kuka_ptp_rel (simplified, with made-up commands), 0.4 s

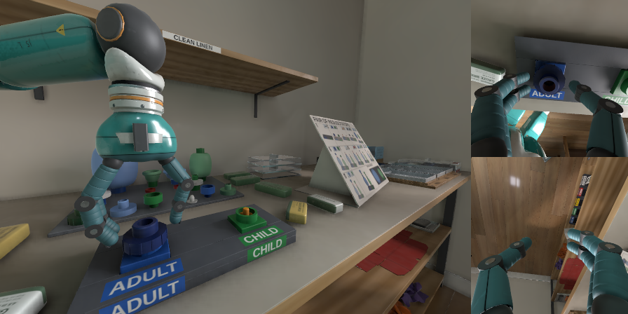R joints 112 101 -77 121 104 -85 -11, 432 -337 127, 0 0 -100, 55 84 0, 56, tips 0 -37 146, 12 36 147, -12 36 147. L joints 90 79 -54 141 -88 92 40, 352 202 70, 0 0 -100, 73 -68 0, 61, tips 0 40 145, 12 -39 146, -12 -38 146. Torso joints 360. Base. Camera 181 24 184, 96 26 -11, 26 -97 0

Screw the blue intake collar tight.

R: PTP_REL {A1 0.31, A2 0.12, A3 0.21, A4 0.00, A5 0.20, A6 -0.31, A7 0.00}
R: GRIP(56.4)
L: PTP_REL {A1 0.13, A2 0.27, A3 -0.97, A4 -0.07, A5 -0.50, A6 -0.92, A7 44.81}
L: GRIP(61.6)
SET_torso({t1 -2.0})
